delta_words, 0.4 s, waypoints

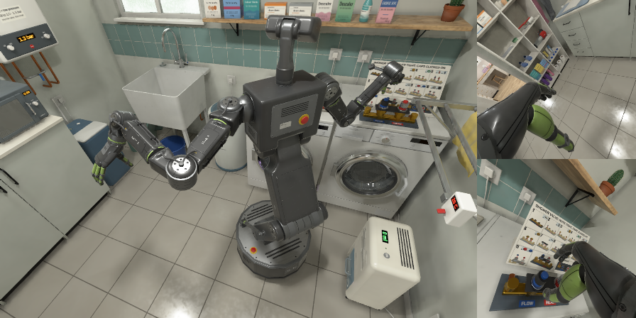R 791 622 1198, 18 95 25, 65 -30 70, 66, tips 15 6 124, 24 87 126, 7 87 125, -10 41 65, -22 40 59. L -511 616 613, 1 100 1, 80 -1 60, 96, tips 15 12 123, 21 -106 124, 4 -106 125, -13 -107 122, -28 -104 102. Base. Camera 1700, -4 68 73, 100 5 0

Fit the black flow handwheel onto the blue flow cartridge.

R left 20 up 17 near 12 tipaway 5 tipright 4 open 1t500500500i500500500m500500500r500500501l500500500 L right 0 B500500500
